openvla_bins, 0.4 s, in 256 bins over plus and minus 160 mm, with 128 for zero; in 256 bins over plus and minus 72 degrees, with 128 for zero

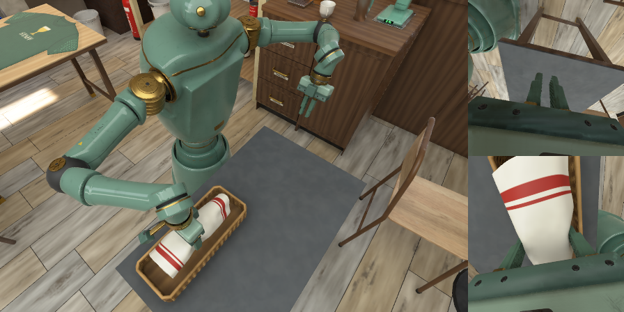R -128 221 706, 1 61 79, -77 -50 40, 70. L 265 -163 956, -21 77 60, 77 51 -39, 15. Base. Camera 1605, -1 -60 -80

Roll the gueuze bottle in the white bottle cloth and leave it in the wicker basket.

128 132 132 128 128 128 141 128 128 128 128 128 128 34 128 128 128
